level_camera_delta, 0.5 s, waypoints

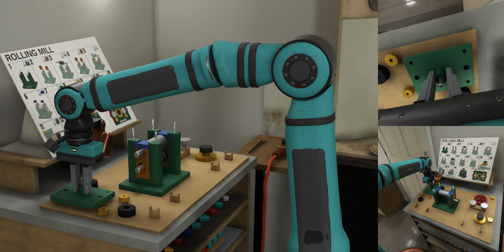R -269 530 1345, 1 100 0, -90 1 43, 22. Camera 576, 0 27 96, 100 0 0

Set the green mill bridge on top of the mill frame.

R526361518500430501478
